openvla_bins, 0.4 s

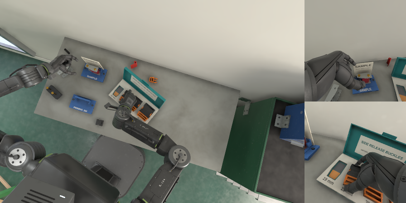R -144 -27 1052, -33 -12 93, 63 -77 12, 42, tips 13 2 105, 12 76 106, 5 38 53, -8 36 46, -19 35 43. L -354 -160 918, 57 17 81, -7 99 -15, 34, tips 13 -7 104, 13 -71 105, 5 -36 62, -8 -33 56, -18 -32 51. Base. Camera 1911, 2 -15 -99

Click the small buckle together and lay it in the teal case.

128 128 128 128 127 128 86 128 124 128 128 131 128 128 128 128 128 128 128 128 128 128 128 128 128 128 128 128 106 128 128 128 128 128 128 128 128 128 128 128 128 128 128 128 128 128 128
